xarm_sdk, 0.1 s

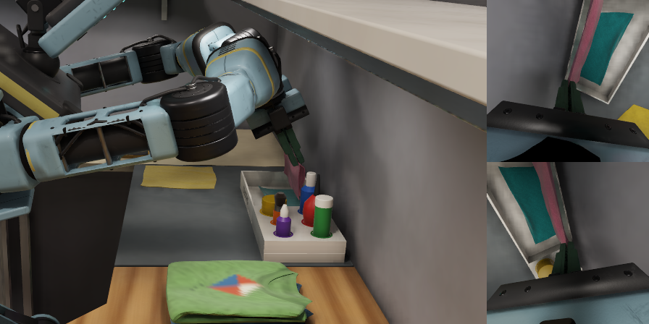R 642 -103 905, 45 -7 -89, 88 -13 46, 2. L 663 36 910, 47 -6 -88, -87 12 -47, 3. Base. Camera 241 -1248 1239, 24 93 -28, 97 -24 5
right.set_servo_cartesian([642.2, -102.7, 904.7, 152.6, 0.5, 81.6])
right.set_gripper_position(17)
left.set_servo_cartesian([663.0, 36.4, 909.5, -151.7, 0.1, -97.8])
left.set_gripper_position(20)
base.move(0.0, 0.0, 0.0)

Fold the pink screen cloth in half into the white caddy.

right.set_servo_cartesian([664.1, -104.3, 900.5, 150.6, 0.8, 81.6])
right.set_gripper_position(15)
left.set_servo_cartesian([684.7, 36.1, 904.4, -150.2, 0.2, -97.9])
left.set_gripper_position(41)
base.move(-0.2, 0.0, 0.0)
